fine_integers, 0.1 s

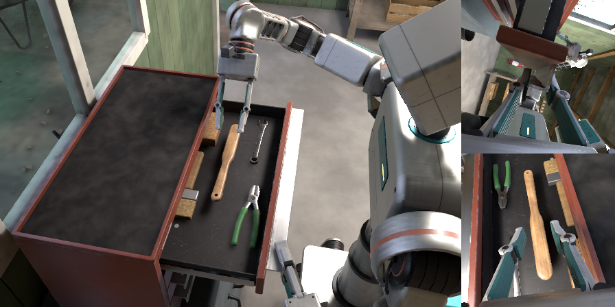R 504 -7 1264, 0 69 -72, 100 -1 0, 44. L 330 305 1212, 37 -93 -6, 11 -2 99, 26. Camera 345 769 1989, 14 -68 -72, -98 -20 0
50364,-682,126418,-17804,-17670,-7158,4445,32965,30490,121208,15909,3865,2248,2555

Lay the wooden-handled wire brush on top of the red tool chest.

50167,-210,125718,-17800,-17679,-7162,4445,32824,30630,121605,15731,4041,1954,0
